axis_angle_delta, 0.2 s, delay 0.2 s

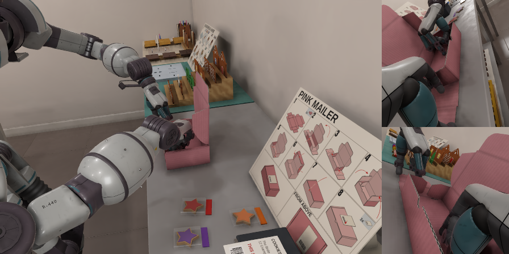R 585 -70 18, 13 32 -94, 55 76 34, 0, tips 30 54 100, 26 60 154, 8 54 93. L 527 142 26, 14 -2 -99, -45 89 -9, 44, tips 21 -14 150, 22 -101 152, 8 -54 93. Base. Camera 518 -1003 571, 10 89 -45, 99 -15 -9

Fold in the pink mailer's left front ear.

right position: 0.1 0.0 -1.7; rotation: -0.85 0.53 -0.03 1.2; thumb: -0.1 0.0 0.1; index: -0.1 0.3 0.1; middle: 0.0 0.0 0.0
left position: 0.3 -5.2 -0.1; rotation: -0.34 0.91 0.25 16.9; gripper: 4.4; thumb: 0.0 0.0 0.0; index: 0.0 -0.1 0.0; middle: 0.0 0.0 -0.1
base: 0.0 0.0 0.0
